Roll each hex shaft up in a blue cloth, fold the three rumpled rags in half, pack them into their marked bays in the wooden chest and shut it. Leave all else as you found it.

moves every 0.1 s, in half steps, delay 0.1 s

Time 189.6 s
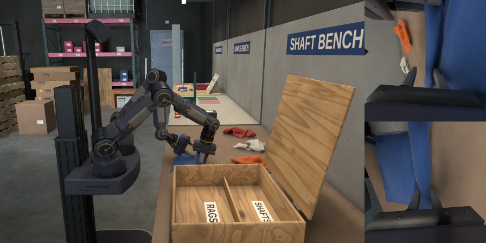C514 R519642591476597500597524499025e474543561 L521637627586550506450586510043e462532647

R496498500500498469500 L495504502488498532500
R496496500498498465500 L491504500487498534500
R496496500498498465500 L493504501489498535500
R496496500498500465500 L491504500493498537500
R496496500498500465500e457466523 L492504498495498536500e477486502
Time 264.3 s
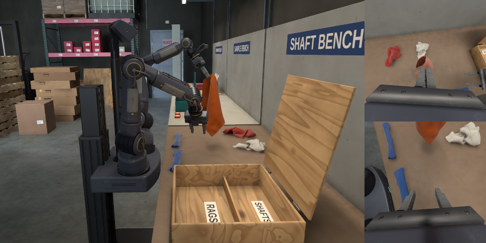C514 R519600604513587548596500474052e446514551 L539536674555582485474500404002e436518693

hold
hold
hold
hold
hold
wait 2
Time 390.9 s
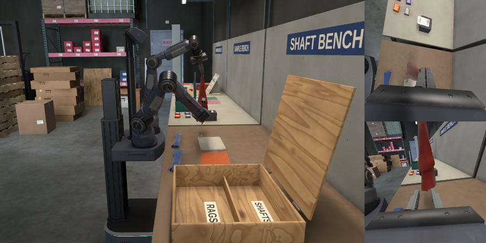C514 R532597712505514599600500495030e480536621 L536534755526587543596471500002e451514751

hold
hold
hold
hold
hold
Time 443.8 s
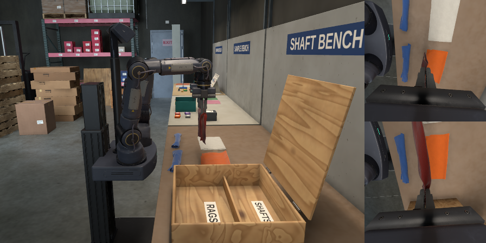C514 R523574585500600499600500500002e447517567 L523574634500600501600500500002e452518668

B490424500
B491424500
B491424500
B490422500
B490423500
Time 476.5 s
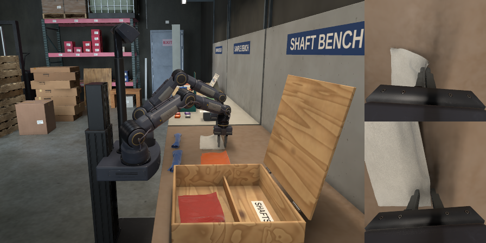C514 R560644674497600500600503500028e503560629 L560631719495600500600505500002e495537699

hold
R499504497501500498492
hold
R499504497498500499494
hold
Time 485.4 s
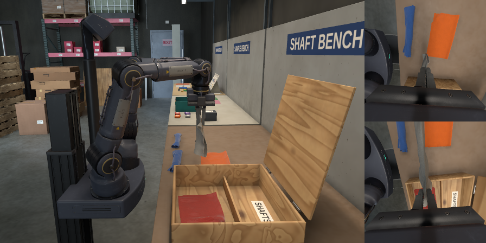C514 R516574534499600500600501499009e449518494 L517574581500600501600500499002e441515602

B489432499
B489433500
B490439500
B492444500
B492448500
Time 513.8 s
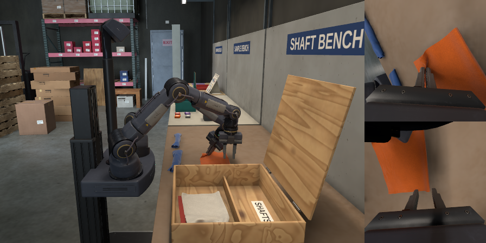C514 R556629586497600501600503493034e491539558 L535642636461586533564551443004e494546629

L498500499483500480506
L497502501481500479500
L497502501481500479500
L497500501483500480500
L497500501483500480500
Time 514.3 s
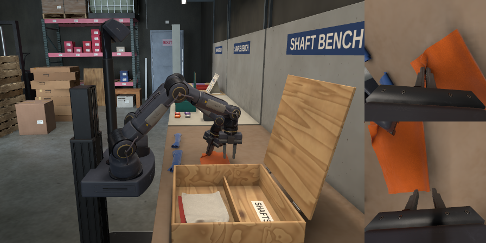C514 R556629586497600501600503493034e491539558 L535642636477595520572530437004e488537637

L497500501483500480500
L497502501483500480500
L497502501483500480500
L497502501483500480500
L497500501484500483500
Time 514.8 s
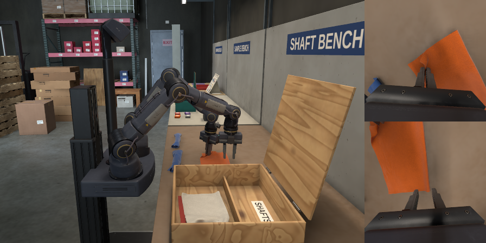C514 R556629586497600501600503493034e491539558 L535643636495600505575507434004e482530645

L497500501489500490500
L497500501496500495500
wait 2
L497500501500500500530
hold
L496500503
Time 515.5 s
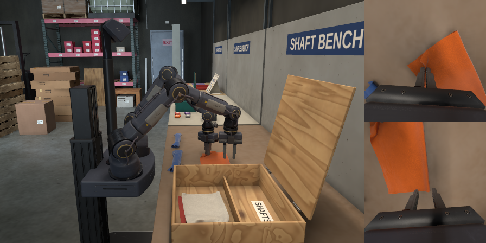C514 R556629586497600500600503493034e491539558 L535643636500600500575500434004e480529648

L494500504
L492498507
L489498508
L489498508
L489500508
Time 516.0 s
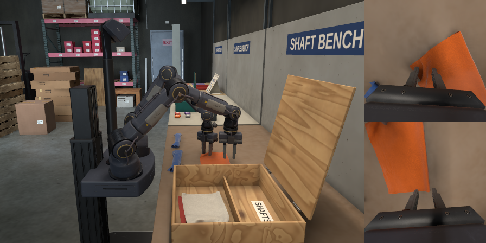C514 R556629586497600500600503493034e491539558 L533643638500600500575500434034e479528649

L492500507
L492500507
L492500507
hold
L495500502
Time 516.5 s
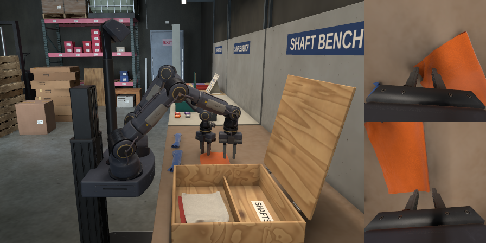C514 R556629586497600500600503493034e491539558 L531643640500600500575500434034e478527650

hold
L498502499
hold
hold
hold
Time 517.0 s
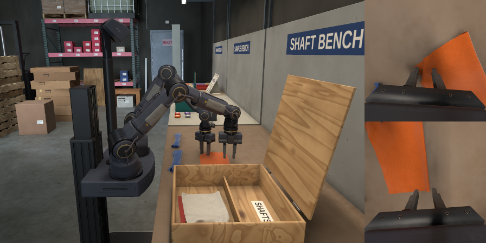C514 R556629586497600500600503493034e491539558 L531644640500600500575500434034e478527650

L498488499
L498474499
L498468499
L498468499
L499468497500498500500
L503470495
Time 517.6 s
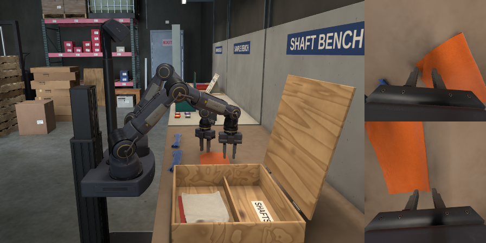C514 R556629586497600500600503493034e491539558 L531637640500600500575500434034e474525651

L506470492
L508472493
L505482494
hold
hold
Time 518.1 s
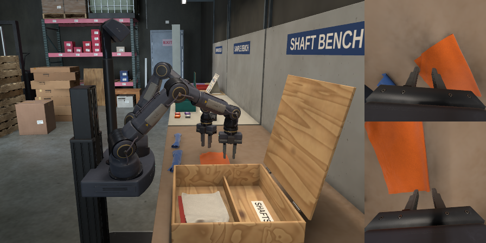C514 R556629586497600500600503493034e491539558 L533631638500600500576500435034e473524651

hold
L495510502501500498496
L493520505
L493526505
L494526504500502500496
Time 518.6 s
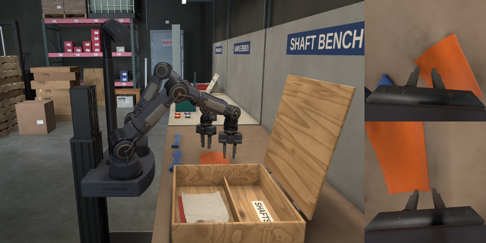C514 R556629586497600500600503493034e491539558 L532634639500600500576500435030e474524651

L495526502
L495526502500500500496
L496526503
L497524501
L497514501
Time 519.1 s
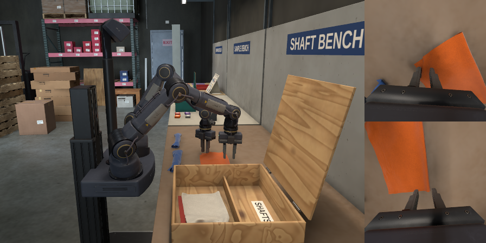C514 R556629586497600500600503493034e491539558 L531641639500600500575500434022e477527650

hold
hold
hold
L498500499
L498502499
hold
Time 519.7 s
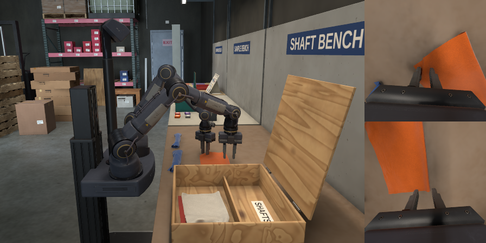C514 R556629586497600500600503493034e491539558 L531643639500600500575500434022e478527650

L497502501
L497502501
L499502502
L500502500
hold
hold
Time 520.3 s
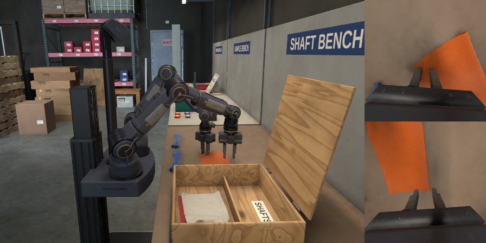C514 R556629586497600500600503493034e491539558 L531644639500600500575500434022e478527650

L498502499500500500496
hold
L501500498
L501500498500500500496
L502502496
L502502496500500500496
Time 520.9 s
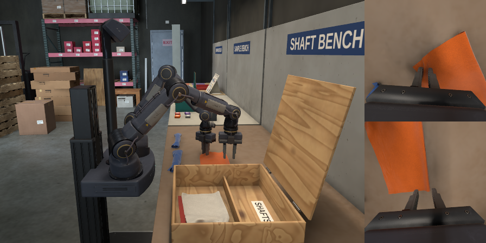C514 R556629586497600500600503493034e491539558 L532644639500600500575500434014e479528649

L502500496
L502500496500500500497
hold
L499502497500500500497
hold
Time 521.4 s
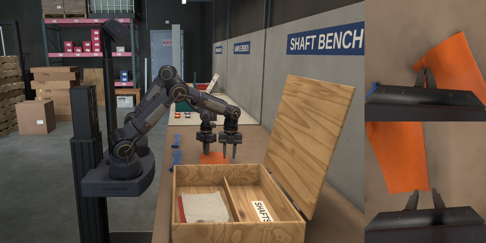C514 R556629586497600500600503493034e491539558 L532644638500600500575500434004e479528649

hold
hold
L498500499
L498500499500500500506
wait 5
L500492500507500508500
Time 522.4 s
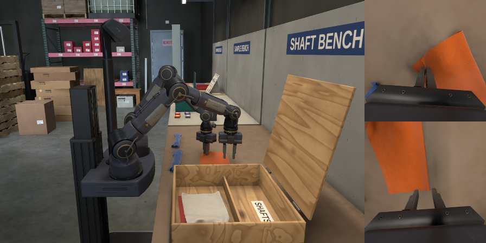C514 R556629586497600500600503493034e491539558 L532643638500600500575500434004e479528649

L501482498516500517500
L501478498520500522500
L499480497522500523500
L498486499521500524500
L500488500521500524500
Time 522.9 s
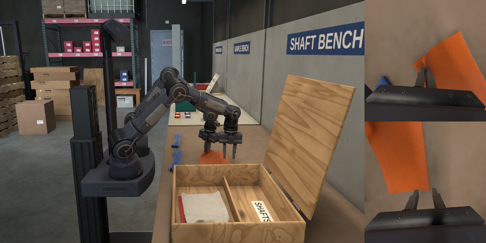C514 R556629586497600500600503493034e491539558 L533640638484598515574522436004e484532640

L499490502521500524500
L498490499523500525500
L498490499523500525500
L498490499523500525500
L497492501521500524500
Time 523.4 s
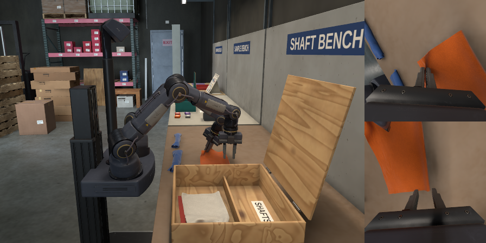C514 R556629586498600500600503493034e491539558 L533637638463587533566549443004e492543630

L497494501519500523500
L497496501512500515500
hold
hold
hold
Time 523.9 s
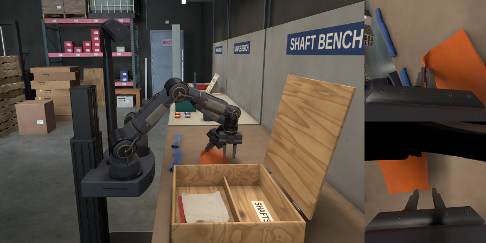C514 R556629586497600500600503493034e491539558 L533636638452577542558564450004e496549627

hold
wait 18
L498498499
L506494492495500493500
L517490484489500486500
L522490480485500481500
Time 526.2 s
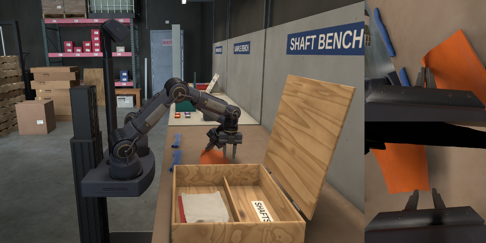C514 R556629586497600501600503493034e491539558 L535635636456581539561559447004e494547628

L523496478482500482500
L524502479482500482500
L527506478483500480500
L523510478483500480500
L520514479483500480500
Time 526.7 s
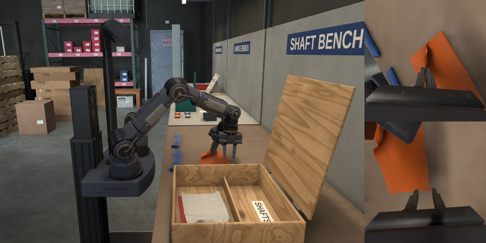C514 R556629586497600501600503493034e491539558 L541636630470592526569540440004e492543631

L518518482485500481500
L516522486486500484500
L511514492490500488500
hold
L498498499
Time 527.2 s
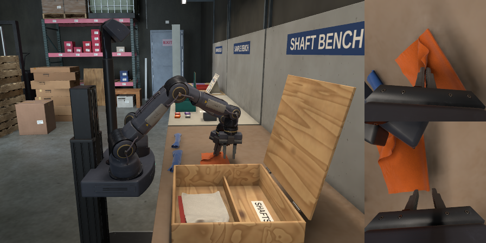C514 R556629586497600500600503493034e491539558 L545640627481597517573525436004e491541633

hold
hold
hold
L497500501500500500530
hold
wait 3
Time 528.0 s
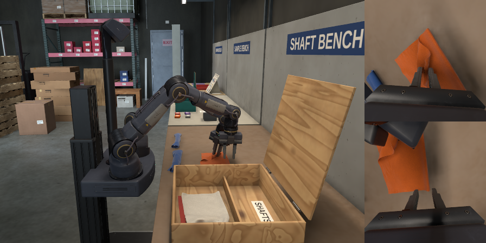C514 R556629586497600500600503493034e491539558 L545640627481597517573525436031e491541633

hold
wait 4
L498496499
L501486498498500499500
L504476497496500495500
L505470498492490489500
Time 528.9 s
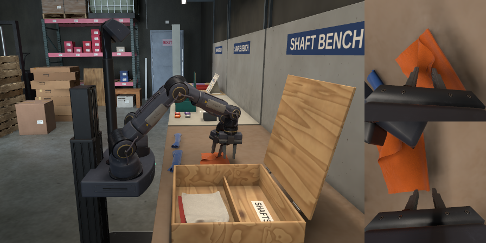C514 R556629586497600501600503493034e491539558 L545638627482597516573524436034e490540634

L506468501489480486500
L510470507490474484500
L513472514490472484500
L514476516488472485500
L515480519489472486500
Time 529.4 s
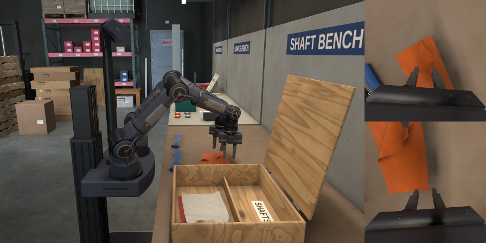C514 R556629586497600501600503493034e491539558 L549631629494600504588508452034e485533640

L517486520492470489500
L517492520498470495500
L519494523499468497500
L521494524500466500500
L524494528500466500500
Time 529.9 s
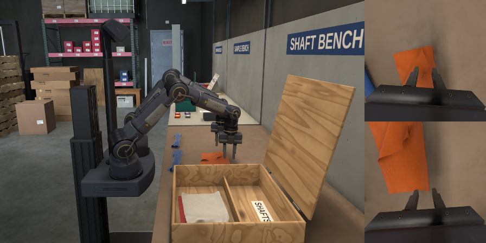C514 R556629586497600500600503493034e491539558 L554629635498600500598502479034e485533642

L522496527502468501500
L515498519502480501500
L505498507500492500500
hold
hold
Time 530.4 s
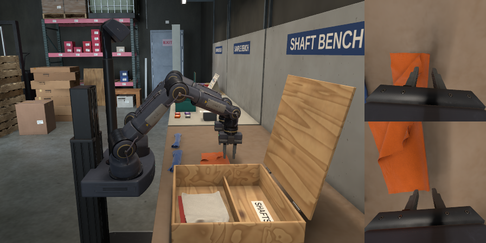C514 R556629586497600500600503493034e491539558 L557628639498600500600502494034e488535642

R500508500498500499494 L499508502500498500494
R501518503498498499500 L502518505
R503522504 L503524508500498500500
R503520504500498500500 L501522507500498500500
R501520503500496500500 L501522507500496500500
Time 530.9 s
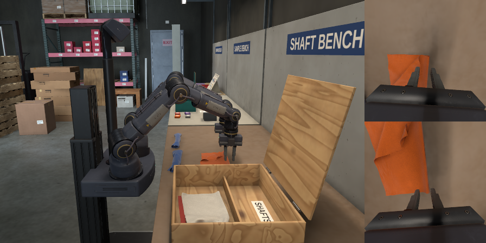C514 R557633587498600500600502494028e493541559 L558633640497600500600503496028e490537642

R501520503 L501522507
R500512500 L500514504501498498500
R500504500
hold
hold
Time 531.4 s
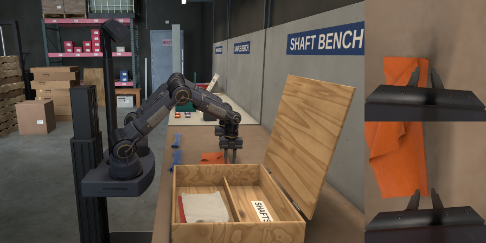C514 R557636587498600500600502496028e494542559 L558636641498600500600502498028e491538642

R498510499 L500510500
R498524499 L500524500
R498530499 L498530499
R498528499 L498528499
R497516501 L497516501
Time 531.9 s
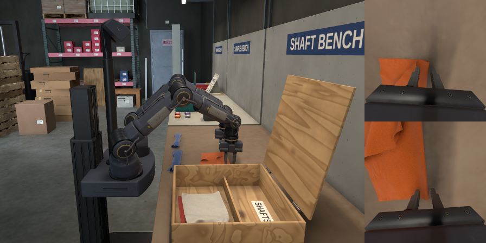C514 R558642587497600500600502496028e496545560 L559642641498600500600502498028e493541641

L497506501
hold
R498498499
hold
R498500499 L498500499
R498502499 L498502499
R498506499 L498504499
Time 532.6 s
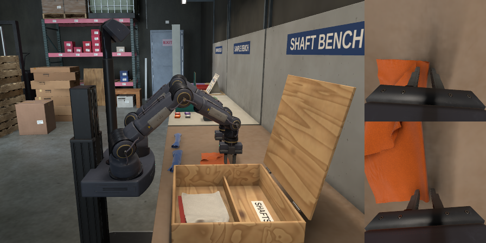C514 R557643587498600500600502496028e496545560 L558643641498600500600502498028e493541641

R498506499 L498504499
R497504501 L497504501
R497506501 L497504501
L497506501
R498504499
L498504499
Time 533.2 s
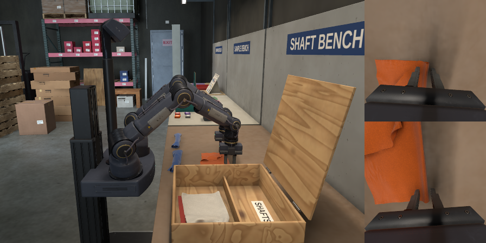C514 R557644587497600500600502496028e496545560 L558644641498600500600502498028e494542641

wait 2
R496504500500500500492 L497504501500500500492
L496504500
R493502501500500500492 L493504501
R491502500500500500492 L488502501
R488502501 L488502501500500500492
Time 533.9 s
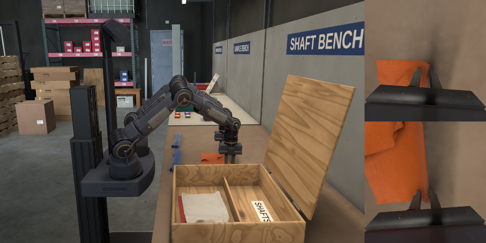C514 R557643587497600499600503496014e496545560 L558644641498600500600502498020e493541641

R488504501500500500494 L488502501
R488504501 L491504500500500500494
R489504499500500500497 L491504500
L491504500500500500497
R494504499500500500497 L493502501
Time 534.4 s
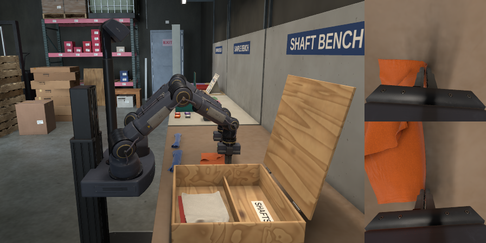C514 R555643587498600499600502496003e495544560 L556644641498600500600502498003e492540641

hold
L497504501
L497504501500500500497
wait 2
R496492498 L496492500
R495480497 L496480500
R494470499 L494470499
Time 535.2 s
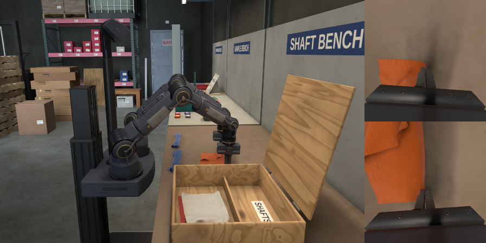C514 R555643587497600499600503496002e494543560 L556643641497600500600503498002e491539642

R493466501 L491464500
R490462502 L491462500
R488458501 L488460501
R484458501 L484458501
R480456499 L479456501
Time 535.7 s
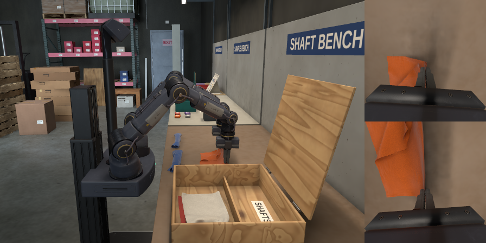C514 R553633587498600499600502496002e490538558 L554634641498600500600502498002e486534643

R476452499 L475452501
R473450500 L471450499
R470450501 L470450501
R469452500 L470454501
R466452501 L466452501
